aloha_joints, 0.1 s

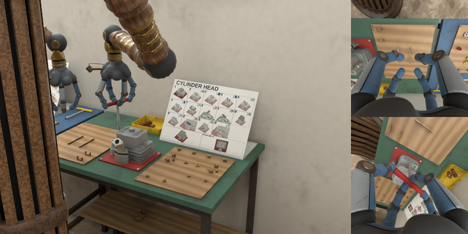R joints -22 43 -61 75 36 -97 78, 458 319 232, 1 0 -100, 100 4 1, 103, tips 0 -61 178, 15 0 178, 0 61 178, -13 0 178. L joints 102 83 -137 122 54 -56 9, 309 525 189, 0 0 -100, -91 42 0, 46, tips 0 33 179, 33 0 179, 0 -33 179, -33 0 179. Torso joints 662. Base. Camera -441 -1088 807, 61 70 -36, 75 -66 0
[1.789, 1.441, -2.396, 2.122, 0.938, -0.986, 0.158, 0.24, 0.000, 0.033, 0.179, 0.033, 0.000, 0.179, 0.000, -0.033, 0.179, -0.033, 0.000, 0.179, -0.382, 0.744, -1.068, 1.317, 0.632, -1.702, 1.367, 0.53, 0.000, -0.061, 0.178, 0.015, 0.000, 0.178, 0.000, 0.061, 0.178, -0.013, 0.000, 0.178, 0.662, 0.000, 0.000, 0.000]

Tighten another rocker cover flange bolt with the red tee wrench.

[1.789, 1.441, -2.397, 2.122, 0.938, -0.986, 0.158, 0.24, 0.000, 0.033, 0.179, 0.033, 0.000, 0.179, 0.000, -0.033, 0.179, -0.033, 0.000, 0.179, -0.357, 0.788, -1.142, 1.308, 0.708, -1.673, 0.968, 0.45, -0.001, -0.032, 0.170, -0.019, 0.000, 0.152, 0.000, 0.020, 0.163, 0.022, -0.001, 0.150, 0.662, 0.000, 0.000, 0.000]
